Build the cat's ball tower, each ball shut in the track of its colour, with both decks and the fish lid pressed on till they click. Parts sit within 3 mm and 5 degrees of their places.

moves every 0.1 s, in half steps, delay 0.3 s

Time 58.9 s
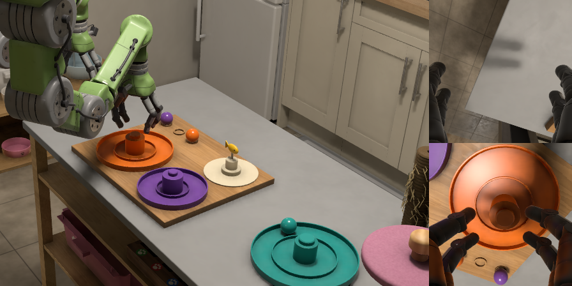C529 R462717669500600500406500533058t518463647i518537646m482537647r482463647e437677599 L412717737500600500587500451126t518574647i518426647m482426647r482574647e374669672

R499544499t500505500i500495500m500495500r500505500
R500530497t500506500i500495500m500494500r500505500
R500516497t500506500i500495500m500494500r500505500
R500508497t500506500i500495500m500494500r500505500
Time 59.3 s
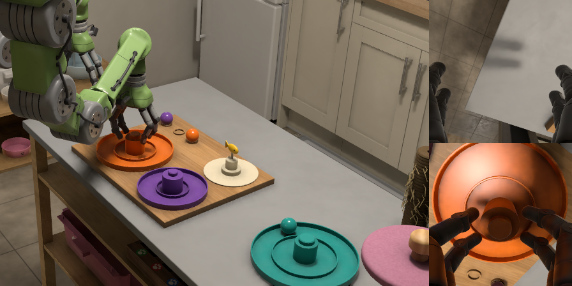C529 R460727670500600499406500533049t518468647i518533646m482533647r482467647e436681599 L412717738500600500587500451126t518574647i518426647m482426647r482574647e374669672

Rt500503500i500495500m500494500r500505500
Rt500500499i500495500m500499500r500501500
R500500497i500495500
Rt500509498i500490498m500488497r500512497
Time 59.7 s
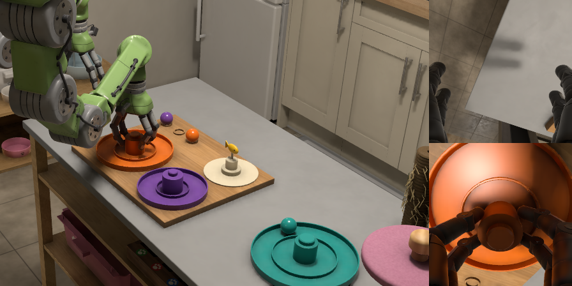C529 R460731670500600500406500533037t518474647i518527646m482527647r482472647e436682598 L412717737500600500587500451126t518574647i518426647m482426647r482574647e374669672

R500496497t500524492i500472489m500468487r500532488
R500478497t500533485i500459477m500455476r500545476
R506454494500502500500i500459477r500543477
R518430481500508500500t500531485i500457476m500455475r500543476
R534418464500514500500t500533483i500454472m500451470r500547472
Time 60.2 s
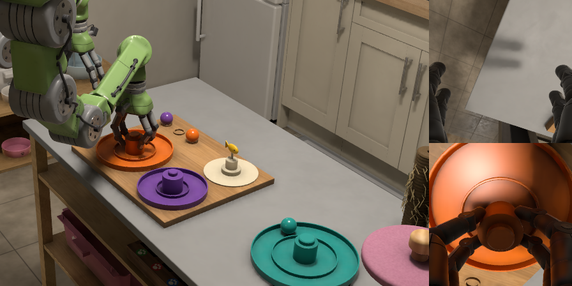C529 R460731670500600500406500533033t518476646i518525647m482525647r482474647e436683598 L412717738500600500587500451126t518574647i518426647m482426647r482574647e374669672

R552422448500518500500
R565436437500524500500t499533483
R572446430499526501500i500454472m500452471
R574454427497526500500
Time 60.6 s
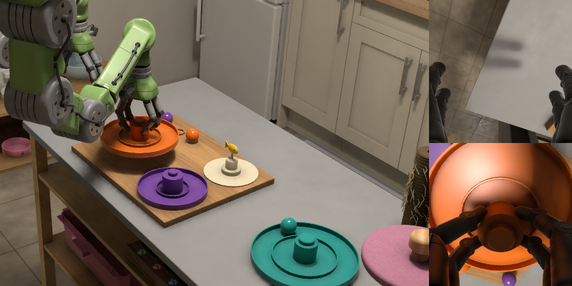C529 R465716666500600501408500540030t519478646i518524646m482524646r482476646e437679598 L412717738500600500587500451126t518574647i518426647m482426647r482574647e374669672

R577462424497528500500
R577472422499528499500
R579482420499526499500
R580490421499526499500
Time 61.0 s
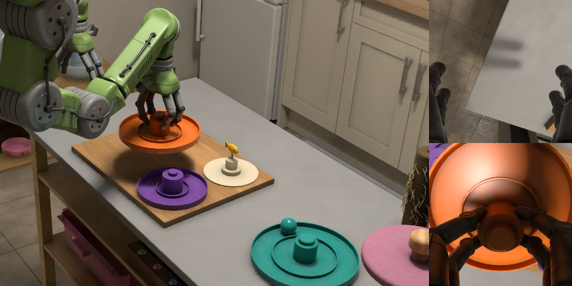C529 R480706651500600501417499556030t519478646i518524646m482524646r482476646e440672592 L412717737500600500587500451126t518574647i518426647m482426647r482574647e374669672

R581496420499526499500
R581498420499526499500
R580498419499526499500
R581498420499528499500
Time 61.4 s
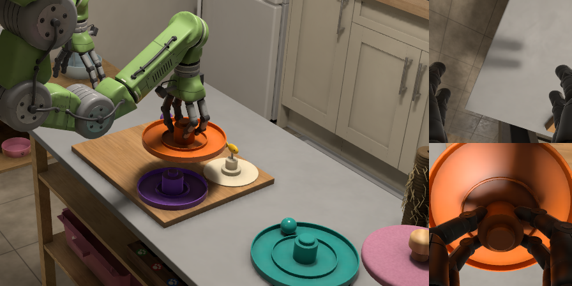C529 R497703635500600501429499571030t519478646i518524646m482524646r482476646e444668586 L412717737500600500587500451126t518574647i518426647m482426647r482574647e374669672

R579498420499526499500
R580498421500526500500
R580498421500526500500
R580500421499526499500
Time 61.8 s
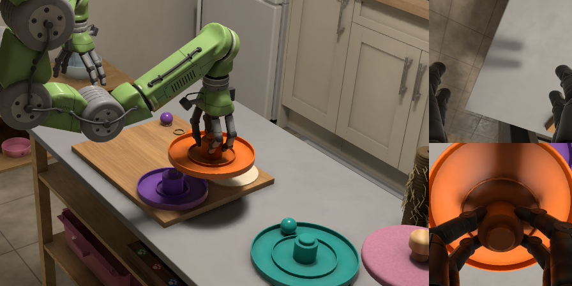C529 R514703619500600500444500583030t519478646i518524646m482524646r482476646e450668583 L412717737500600500587500451126t518574647i518426647m482426647r482574647e374669672

R579504420499526499500
R577508422500526497500
R576514423500526497500
R577518424499526499500
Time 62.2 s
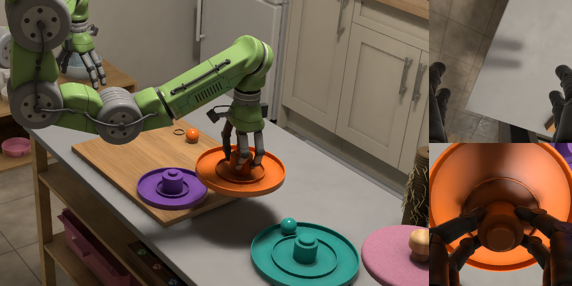C529 R531703602499600500460499592030t519478646i518524646m482524646r482476646e460667580 L412717737500600500587500451126t518574647i518426647m482426647r482574647e374669672

R577522424499526499500
R576524426498526496500
R572528427498526496500t499532484i501454472m501452471r501547472
R568528432500524497500i501454472m501452471r501547472
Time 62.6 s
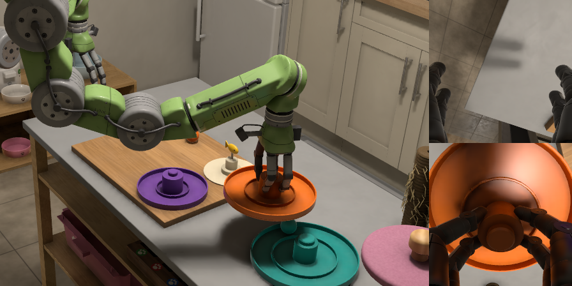C529 R547707586498600500478499598030t519478646i518524646m482524646r482476646e473667576 L412717737500600500587500451126t518574647i518426647m482426647r482574647e374669672

R554522446500520497500i501454472m501452471r501547472
R536514465500514497500i501454472m501452471r501547472
R517504483i501454472m501452471r501547472
Ri501454472m501452471r501547472e497464500
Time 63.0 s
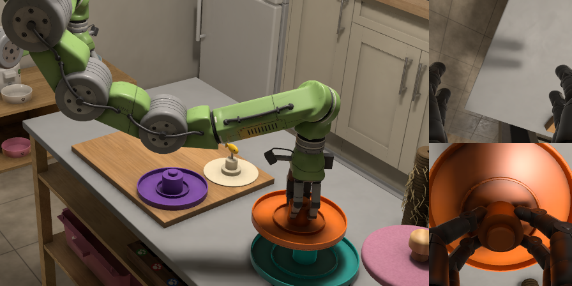C529 R562714571498600500496500600030t519478646i518524646m482524646r482476646e486665570 L412717737500600500587500451126t518574647i518426647m482426647r482574647e374669672

Ri501454472m501452471r501547472
R497496503500500497500i501454472m501452471r501547472
Ri502454471m502452470r502547472
R497498500i502454471m502452470r502547472
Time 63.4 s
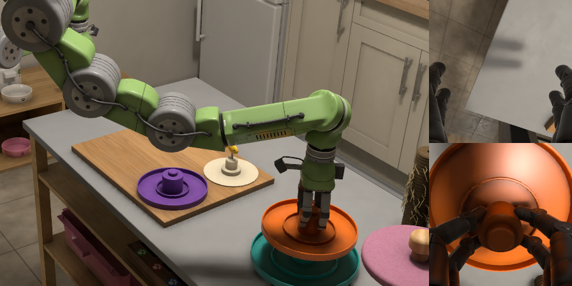C529 R566715568499600500500500600030t519478646i518524646m482524646r482476646e490662568 L412717737500600500587500451126t518574647i518426647m482426647r482574647e374669672

R496500499i502454471m502452471r502547472
R496512499t498532484i502454472m502452471r502547472
R494524500i502454472m502452471r502547472
R494524500i502454472m502452471r502547472
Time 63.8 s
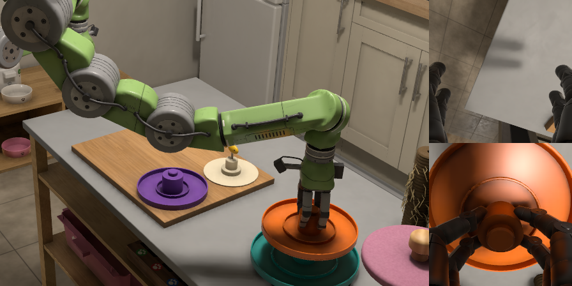C529 R566715568500600500500500600030t519478646i518524646m482524646r482476646e489663568 L412717737500600500587500451126t518574647i518426647m482426647r482574647e374669672

R497518500i502454472m502452471r502547472
R499512499i502454472m502452471r502547472
R497514500i502454472m502452471r502547472
R497520500i502454472m502452471r502547472
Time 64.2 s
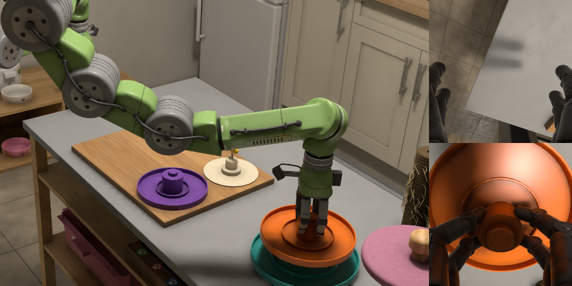C529 R566720568500600500500500600030t519478646i518523646m482524646r482476646e489664568 L412717737500600500587500451126t518574647i518426647m482426647r482574647e374669672

R499526499i502454472m502452471r502547472
R499538499i502454471m502452471r502547472
R499548499t500533482i500454473
R499548499
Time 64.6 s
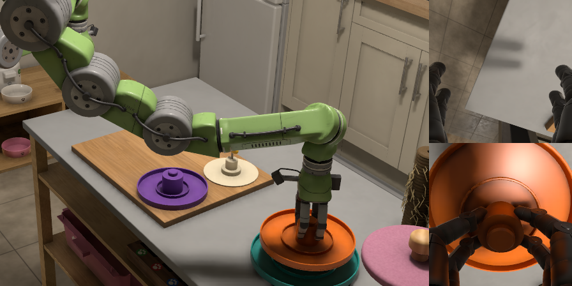C529 R566723568500600500501500600030t519478646i518524646m482524646r482476646e488665568 L412717737500600500587500451126t518574647i518426647m482426647r482574647e374669672

R499544499
R499532499
R499516499
R499502499
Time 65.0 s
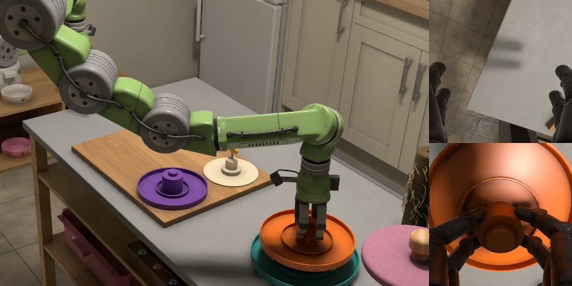C529 R565723568502600500500500600029t519478645i518523645m482524646r482476645e489664568 L410717738501600500587499451126t518574647i518426647m482426647r482574647e374669672

R499490499
R499488499
hold
hold
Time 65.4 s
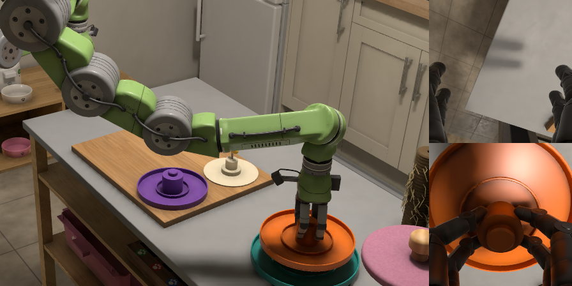C529 R565723568500600500500500600030t520478645i518524645m482524646r482476646e489665568 L412717737500600500587500451126t518574647i518426647m482426647r482574647e374670672

hold
R499494499t499526489i500463482m500462481r500537482
R499498499t500509497i500486496m500486496r500514496
R499496499t500499500i500500501m500500501r500500501
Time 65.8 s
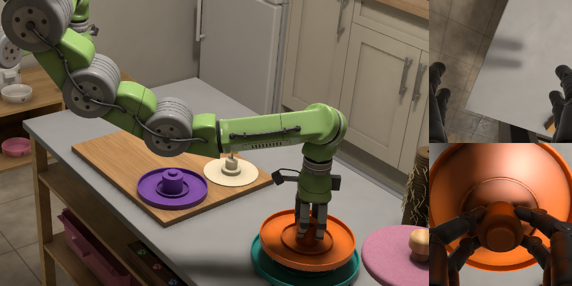C529 R565723568500600500500500600030t520478645i518524646m482524646r482476646e488665568 L412717737500600500587500451126t518574647i518426647m482426647r482574647e374669672

R499492499t500499500i500501500m500501500r500499500
R499474499t500499500i500501500m500501500r500499500
R497448500t500501499i500498499m500498499r500501499
R490420510i500498499m500498499
R480406527500496500500i500497499m500498499
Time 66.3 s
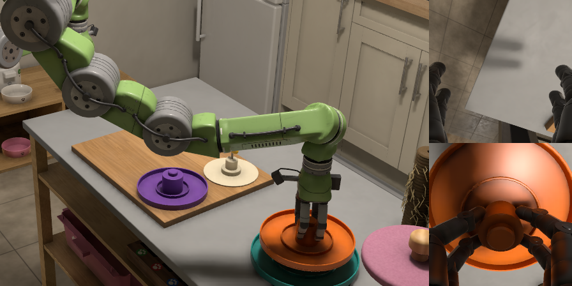C529 R566722568500600500500500600035t520475645i518526647m482527647r482474647e488665568 L412717737500600500587500451126t518574647i518426647m482426647r482574647e374669672

R463424556499488501500t499499501i500501500m500501500r500499500
R450450582500478503500t499498502
R442474596500474503500t499497502r500499501
R440484601500474503500r500499501
